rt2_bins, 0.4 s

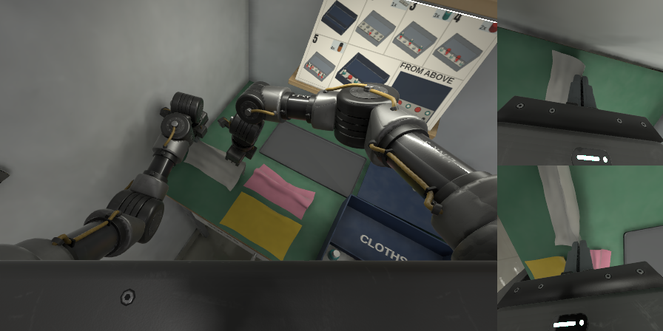R 536 36 107, 13 15 -98, 86 -50 4, 2. L 624 190 108, 22 10 -97, 86 -49 14, 2. Base. Head 0 60. Camera 117 0 787, 50 0 -87, 0 -100 0

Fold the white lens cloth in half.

0 141 120 151 128 126 128 243 142 120 151 125 119 127 255 128 128 128 128 128
